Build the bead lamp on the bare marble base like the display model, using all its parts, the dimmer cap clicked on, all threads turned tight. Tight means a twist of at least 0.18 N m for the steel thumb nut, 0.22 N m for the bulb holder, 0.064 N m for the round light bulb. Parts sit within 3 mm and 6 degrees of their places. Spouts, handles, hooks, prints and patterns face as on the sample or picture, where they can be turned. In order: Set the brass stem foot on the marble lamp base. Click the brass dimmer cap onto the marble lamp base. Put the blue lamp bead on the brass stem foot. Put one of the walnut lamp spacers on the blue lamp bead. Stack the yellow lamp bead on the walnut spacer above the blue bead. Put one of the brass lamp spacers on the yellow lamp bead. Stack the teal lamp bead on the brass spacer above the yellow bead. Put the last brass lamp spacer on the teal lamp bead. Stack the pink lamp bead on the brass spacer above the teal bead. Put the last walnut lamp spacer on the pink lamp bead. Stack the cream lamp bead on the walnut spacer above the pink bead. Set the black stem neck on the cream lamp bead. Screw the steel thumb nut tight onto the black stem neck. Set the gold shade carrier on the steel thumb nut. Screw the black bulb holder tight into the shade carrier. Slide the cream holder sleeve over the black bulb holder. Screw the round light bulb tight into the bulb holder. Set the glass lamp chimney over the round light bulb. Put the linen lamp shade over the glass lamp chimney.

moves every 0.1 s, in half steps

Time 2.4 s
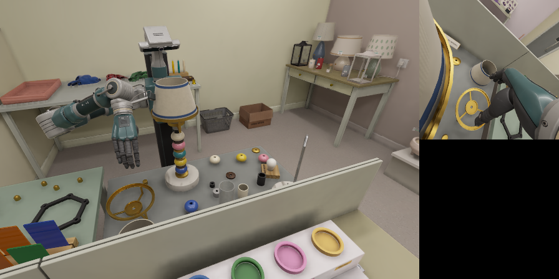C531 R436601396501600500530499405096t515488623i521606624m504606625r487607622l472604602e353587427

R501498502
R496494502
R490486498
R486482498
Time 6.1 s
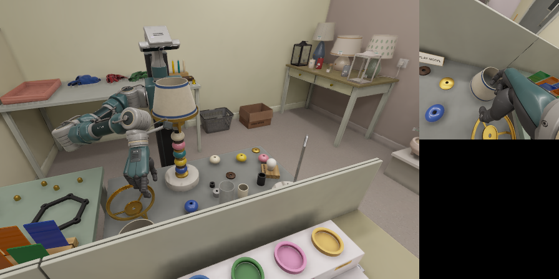C531 R456619369518598501496501400036t516511621i516580617m506543574r490540566l479539559e370596418

R584584463497518486500t500499498e566546485
R586586471497518486500t497498494m500500501r500500501e566546490
R585586478497520484500t497502494e571550494
R585586487496524482500t500501497e569554500
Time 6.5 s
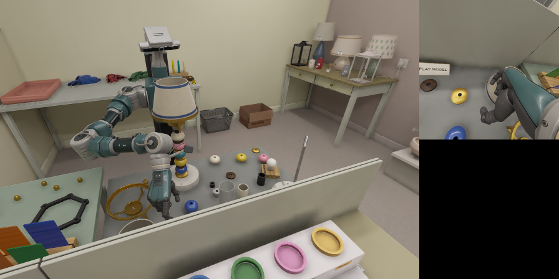C531 R474637363528596496483501401040t513509617i515585617m506544574r490540566l479539560e384605416

R581588496494528478500t501500499e565558506
R567580505493532477500e556556510
R550570511494530478500
R533552508496520487500
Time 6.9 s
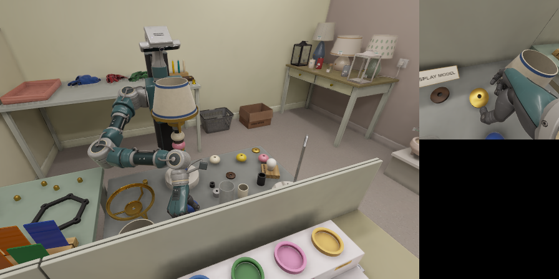C531 R487653363540590486463502407040t515509616i515585617m506544574r490540566l479539560e396616418

R521536501497510495500
R509516500
hold
hold
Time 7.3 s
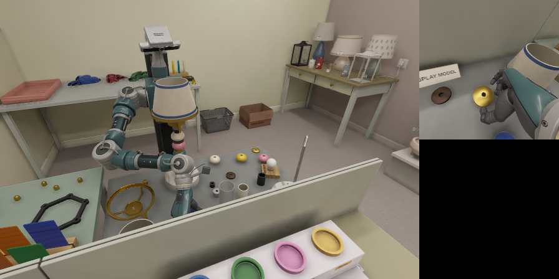C531 R488656363541590484461502408040t515509616i515585617m506544574r490540566l479539560e399619419

hold
R511514495499500498500
R519530489
R516540492
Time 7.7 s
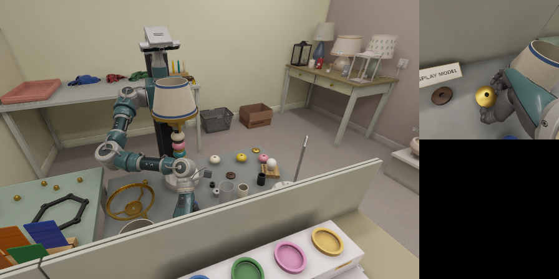C531 R491660361542590484461502408040t515509616i515585617m506544574r490540566l479539560e401620419

R508534498
R503520501
hold
R501510502
Rt500502496i500497496
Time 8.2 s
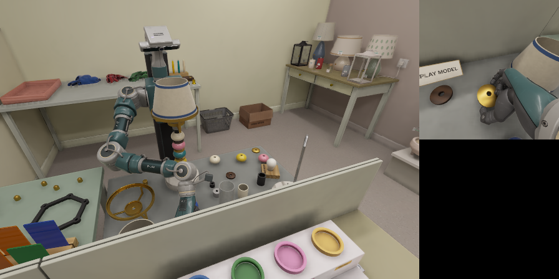C531 R491662361542589484461501408040t515509616i515585617m506544574r490540566l479539560e402622420

Rt500505493i500495493
Rt500505493i500494493
Rt500503497i499499500
Rt500509502i501489501m500500498r500500498l500501499
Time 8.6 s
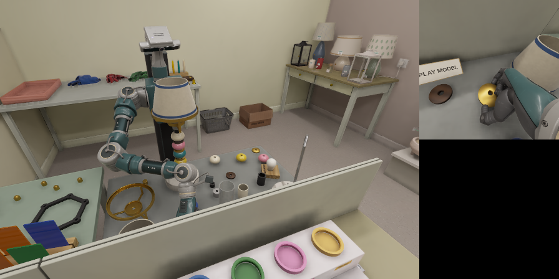C531 R491664361542589484461502408035t516513610i515583610m506544574r490540566l479539560e402623420

Rt501518500i503479498m500500497r500500497l500500497
Rt502526496i504472492m500500497
Rt502526494m500500497r500500497l501500497
Rt501525493i503477491m500500497r500500497l501501497
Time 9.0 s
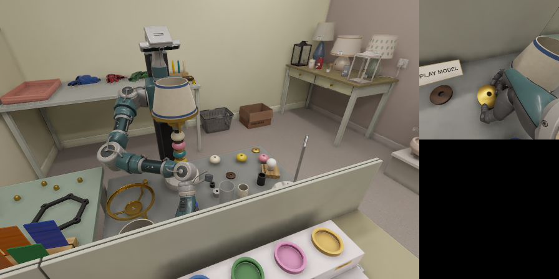C531 R491663361542589484461502408032t517514612i516579613m506544571r490540563l479539557e402622420

Ri503476491m500500497r500500497
Rt500526493m500500497r500500497l500500498
Rt500526492i504476491m500500497r500500497l500500498
hold
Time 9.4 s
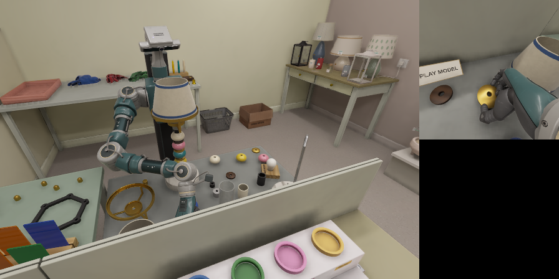C531 R491663361542589484461502408032t517514612i516579612m506544567r491540559l479540553e402622420

R499504503m500500497r500501498l500501498
R498482501e497486495
R496456497e495474489
R491420487497502499500t501526493m500501498r499501499l500501499e493462486
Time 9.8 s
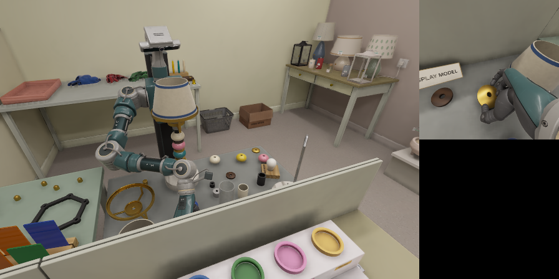C531 R490658360542589484461502408032t515514612i516579612m506544564r491541558l479541552e401620419

R481396480e489454483
R472378478500502500500e484442481
R465370479500504500500r500501499
R464364486
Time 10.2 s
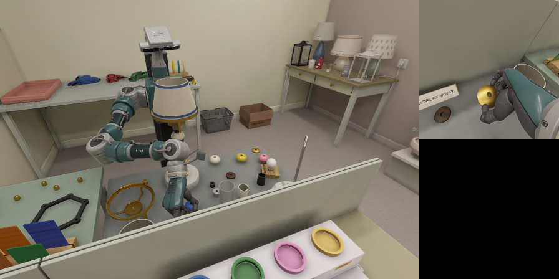C531 R485636356542589483459501409032t515514612i516579612m506545563r490542557l478541551e398609416

R464366495
R462366505e480434490
R464366513e485432492
R466366521500502500500e488430495
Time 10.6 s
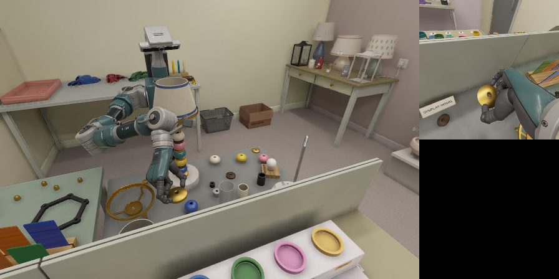C531 R476605356542589482459501409032t515514612i516579612m506545563r490542556l478541551e394596414

R468368527
R468366529500502500500
R468366531500504500500
R469368533
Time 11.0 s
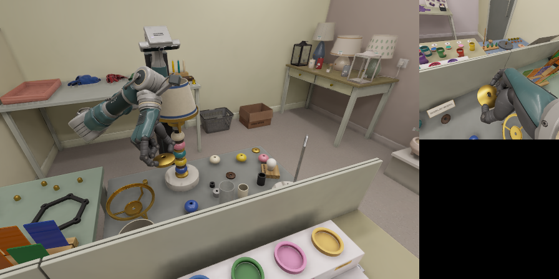C531 R469578362542589481457501410032t515514612i516579612m506545563r490542556l478541551e393582414

R471368532501504502500e500410513
R471368532501506502500t504526493r500501499e486386525
R470366535500508500500e479368539
R470366535500508500500e483368551
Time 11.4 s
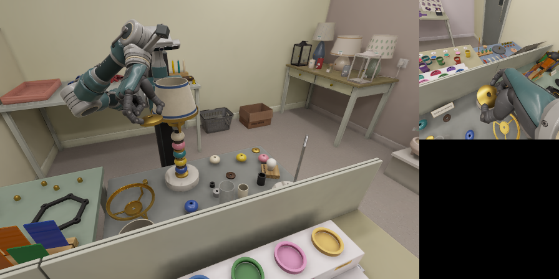C531 R463551369541589480453502412032t516514613i516579612m506545563r490543556l478541551e391560418

R471366532500510500500e495378558
R473364531500510500500e508390563
R473368531498510501500e525408559
R475378530498510501500e535428554
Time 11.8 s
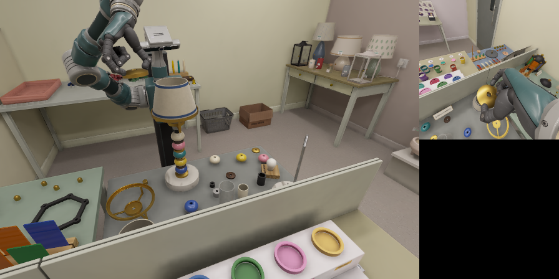C531 R457524374539589477447502415032t516514613i516579612m506545563r490543556l478541551e393537431

R479394526500508500500e543444548
R486420520500506500500e539458539
R491446513498506501500
R495474507
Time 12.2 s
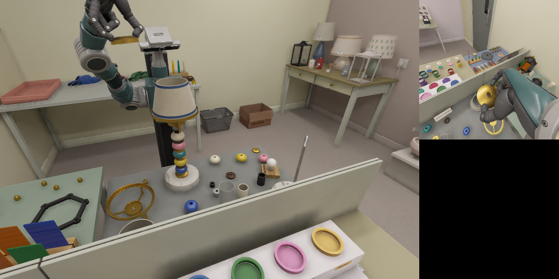C531 R453509378538589475443502418032t516514613i516579612m506545563r490543556l478541551e400527439

R498490505
hold
R502498504
hold
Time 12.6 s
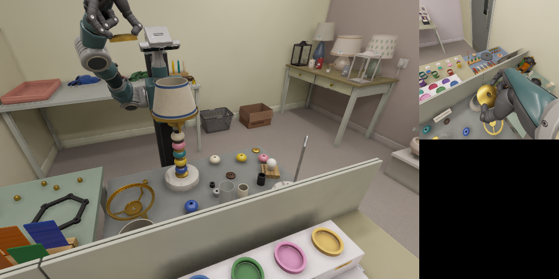C531 R453509378538589475443501418032t517514613i516579612m506545563r490543556l478541551e401526440

B499504500
B499511500
B498520500
R508498507500500500500 B496529500
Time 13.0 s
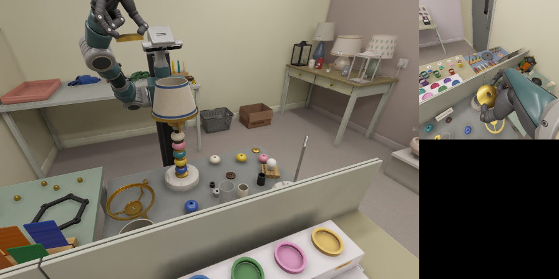C531 R456509379538589475443502418032t516514613i516579612m506545563r490543556l478541551e405526442

B495536501
R503498505 B494543501
B494550501
B493556500
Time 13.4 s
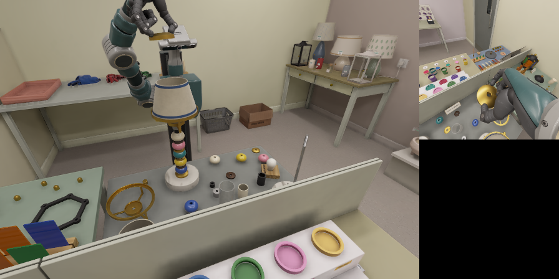C531 R475509388538589475443502418032t516514613i516579612m506545563r490543556l478541551e421526449

B492561500
B491565500
B491569501
B491571501
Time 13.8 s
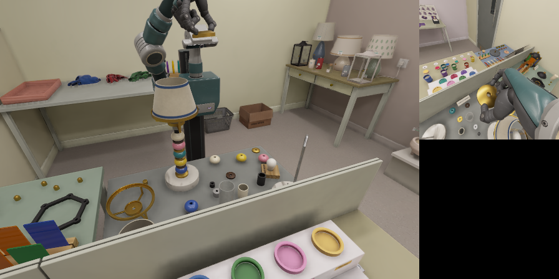C531 R497509398538589475443502418032t517514613i516579612m506545563r490543556l478541551e445526460

B491573501
B490574500
B490574500
B491572501
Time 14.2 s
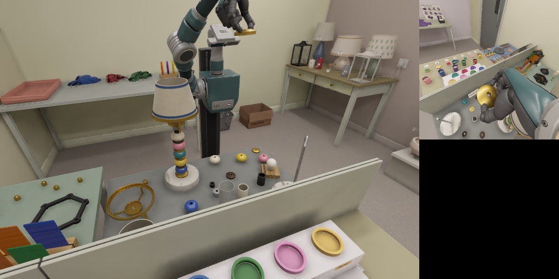C531 R526509411538589475443502418032t517514613i516579612m506545563r490543556l478541551e473527473

B491570501
B491568501
B492564500
B492559500
